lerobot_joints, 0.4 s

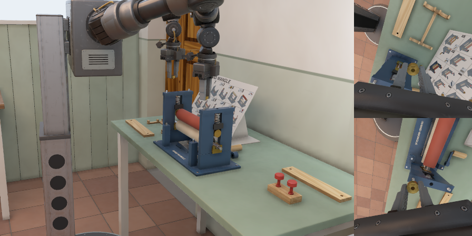R joints 121 52 -123 133 -72 9 -142, 399 -340 291, 0 0 -100, 79 62 0, 24. L joints 111 15 -106 123 -70 11 127, 418 102 294, 1 1 -100, 94 33 1, 26. Torso joints 840. Base. Camera -127 -1584 582, 31 91 -27, 95 -31 3
{"right_j1.pos": 121.2, "right_j2.pos": 52.2, "right_j3.pos": -122.7, "right_j4.pos": 132.7, "right_j5.pos": -72.0, "right_j6.pos": 8.8, "right_j7.pos": -141.7, "right_grip.pos": 22, "left_j1.pos": 110.9, "left_j2.pos": 14.6, "left_j3.pos": -106.4, "left_j4.pos": 122.7, "left_j5.pos": -70.4, "left_j6.pos": 11.0, "left_j7.pos": 126.5, "left_grip.pos": 24, "t1.pos": 839.6, "forward.pos": 0.0, "left.pos": 0.0, "turn_left.pos": 0.0}

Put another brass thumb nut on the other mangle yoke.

{"right_j1.pos": 121.2, "right_j2.pos": 52.2, "right_j3.pos": -122.7, "right_j4.pos": 132.7, "right_j5.pos": -72.0, "right_j6.pos": 8.7, "right_j7.pos": -141.6, "right_grip.pos": 11, "left_j1.pos": 109.9, "left_j2.pos": -1.6, "left_j3.pos": -100.8, "left_j4.pos": 119.9, "left_j5.pos": -70.4, "left_j6.pos": 11.7, "left_j7.pos": 144.1, "left_grip.pos": 11, "t1.pos": 840.0, "forward.pos": -0.1, "left.pos": 0.0, "turn_left.pos": 0.0}
